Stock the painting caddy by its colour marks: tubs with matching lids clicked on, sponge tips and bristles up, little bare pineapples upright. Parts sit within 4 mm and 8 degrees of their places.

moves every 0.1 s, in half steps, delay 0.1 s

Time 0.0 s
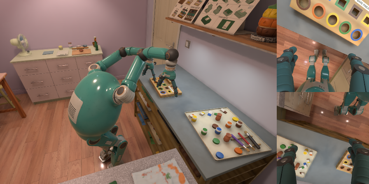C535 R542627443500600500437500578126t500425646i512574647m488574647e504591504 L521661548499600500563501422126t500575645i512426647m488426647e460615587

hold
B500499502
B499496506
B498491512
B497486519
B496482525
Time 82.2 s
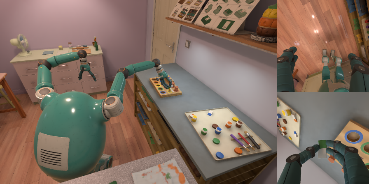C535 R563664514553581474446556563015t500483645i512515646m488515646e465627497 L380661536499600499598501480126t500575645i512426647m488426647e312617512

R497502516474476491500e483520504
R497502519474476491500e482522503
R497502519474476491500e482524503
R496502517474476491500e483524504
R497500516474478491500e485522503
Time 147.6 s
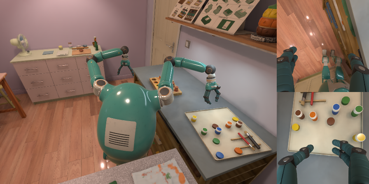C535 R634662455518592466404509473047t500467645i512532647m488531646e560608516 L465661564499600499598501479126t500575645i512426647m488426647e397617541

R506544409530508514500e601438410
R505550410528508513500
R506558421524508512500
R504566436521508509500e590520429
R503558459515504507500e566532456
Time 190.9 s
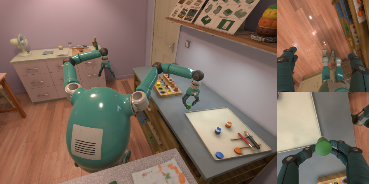C535 R589665455497600498400497497031t500475645i512524646m488524646e532615499 L422661550499600499598501478126t500575645i512426647m488426647e353617528

R459496596500484500500
R459498596500482500500
R461500597502482501500
R459500599500484503500e434504513
R459502596500484503500e432482503
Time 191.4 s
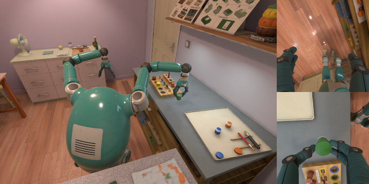C535 R577665482496600497402496481031t500475645i512524646m488524646e511619507 L422661550499600499598501478126t500575645i512426647m488426647e353617528

R459502596502484501500e438482500
R458502598502484501500e443500502
R458506598502484501500
R459510596502484501500
R460510595500486500500
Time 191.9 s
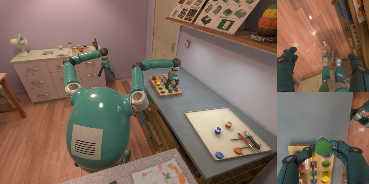C535 R566666509496600497406495466031t500475645i512524646m488524646e495618508 L422661550499600499598501478126t500575645i512426647m488426647e353617528

R459512596500486500500
R460516595502486501500
R463522591502488501500
R465528586502490501500
R473532561502492501500
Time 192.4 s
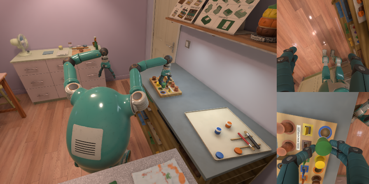C535 R555671535496600496411494454031t500475645i512524646m488524646e489623509 L422661550499600499598501478126t500575645i512426647m488426647e353617528

R485530534
R494516516
R499506504
hold
hold
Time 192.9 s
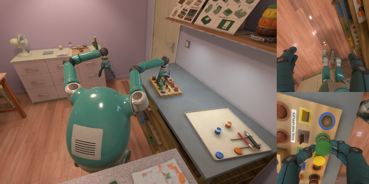C535 R552676542495600496412494452031t500475645i512524646m488524646e489627510 L422661550499600499598501478126t500575645i512426647m488426647e353617528

R500508497
R498516496
R498520499
R500518500
R500520500
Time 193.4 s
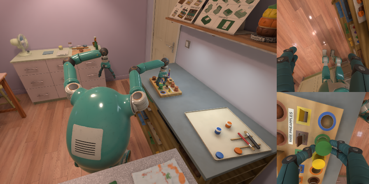C535 R552679542495600497412494452031t500475645i512524646m488524646e488629510 L422661550499600499598501478126t500575645i512426647m488426647e353617528

R500520500
R500512500
hold
hold
Rt500508498i500493498m500493498
Rt500501500i500499500m500499500
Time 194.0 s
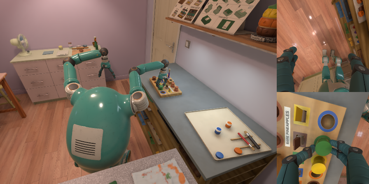C535 R552682542495600496412494452031t500475645i512524646m488524646e488631511 L422661550499600499598501478126t500575645i512426647m488426647e353617528

Rt500499500i500502500m500502500
Rt500498500i500503500m500503500
Rt500497500i500504500m500504500
Rt500496500i500504500m500504500
Rt500497500
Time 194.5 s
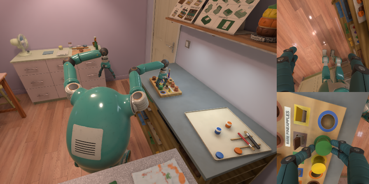C535 R552682542495600496412494452039t500472645i512528647m488527646e488631511 L422661550499600499598501478126t500575645i512426647m488426647e353617528

hold
Rt500499500m500501500
Rt500499500
R501490498
R503474497
R511464478500506500500t500498500i500502500m500502500e501474496
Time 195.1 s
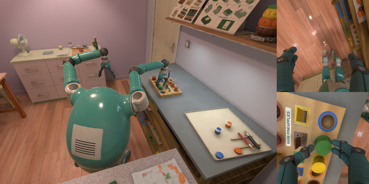C535 R552681542496600497412494452044t500469645i512530647m488530646e488630510 L422661550499600499598501478126t500575645i512426647m488426647e353617528

R522462443500514500500e501470496
R532468418500518500500t500499500i500501500
R536478407498520499500
R537484403498522499500
R537488403498524499500
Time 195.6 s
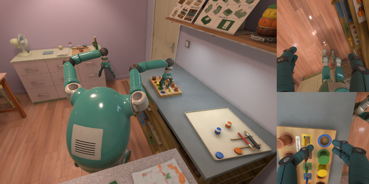C535 R559673523496600497406495466047t500468645i512531647m488531646e489624510 L422661550499600499598501478126t500575645i512426647m488426647e353618528

R537492403498526499500
R537494403498528499500
R537494403498528499500e538486498
R537496403498528499500e548484496
R537498403497530497500e551490495
